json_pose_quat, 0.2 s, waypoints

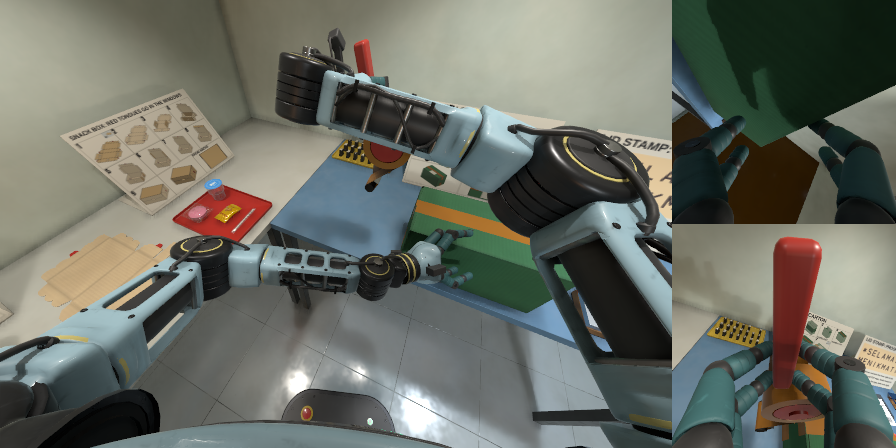R 623 -14 399, 83 -43 -36, -29 -88 38, 16, tips 18 -16 130, 19 16 131, -19 14 130, -19 -18 130. L 437 -239 162, 43 -89 -15, 60 16 79, 63, tips 20 31 131, 19 -48 131, -19 -48 132, -19 48 131. Base. Head 6 49. Camera 133 8 581, 65 6 -75, 10 -100 0
{"right": {"position": [0.623, -0.014, 0.399], "rotation": [0.246, 0.823, -0.022, 0.511], "gripper": 0.016, "thumb": [0.018, -0.016, 0.130], "index": [0.019, 0.016, 0.131], "middle": [-0.019, 0.014, 0.130], "ring": [-0.019, -0.018, 0.130]}, "left": {"position": [0.437, -0.239, 0.162], "rotation": [0.648, 0.645, 0.399, -0.064], "gripper": 0.063, "thumb": [0.020, 0.031, 0.131], "index": [0.019, -0.048, 0.131], "middle": [-0.019, -0.048, 0.132], "ring": [-0.019, 0.048, 0.131]}, "base": [0.000, 0.000, 0.000], "head": [0.098, 0.851]}

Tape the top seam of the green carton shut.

{"right": {"position": [0.619, -0.028, 0.439], "rotation": [0.229, 0.828, 0.010, 0.512], "gripper": 0.001, "thumb": [0.018, 0.000, 0.124], "index": [0.019, -0.014, 0.114], "middle": [-0.019, -0.014, 0.114], "ring": [-0.019, 0.014, 0.113]}, "left": {"position": [0.436, -0.239, 0.169], "rotation": [0.646, 0.644, 0.403, -0.068], "gripper": 0.062, "thumb": [0.020, 0.032, 0.131], "middle": [-0.019, -0.049, 0.132]}, "head": [0.101, 0.851]}
